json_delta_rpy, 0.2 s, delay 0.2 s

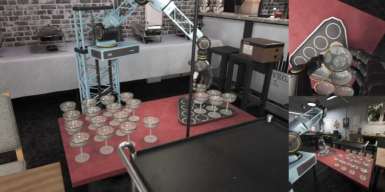R 765 239 140, 0 0 -100, 3 100 0, 80, tips 0 -50 176, 30 44 178, 0 54 178, -30 45 178. Base. Camera 1633 -997 689, -70 61 -39, 66 75 -1

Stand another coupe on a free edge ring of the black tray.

{"arm": {"position": {"x": 1.6, "y": -1.1, "z": -9.6}, "grip": 0.43}}
